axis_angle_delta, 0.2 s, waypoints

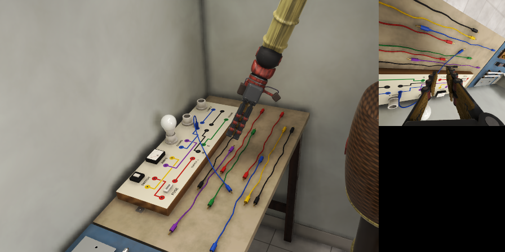R 563 21 140, 29 43 -86, -36 88 31, 25. Base. Camera 145 1004 878, 43 -71 -55, -88 -46 -9

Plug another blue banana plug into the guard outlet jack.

position: -0.6 2.7 -0.2; rotation: -0.31 -0.15 0.94 24.0
base: 0.0 0.0 0.0
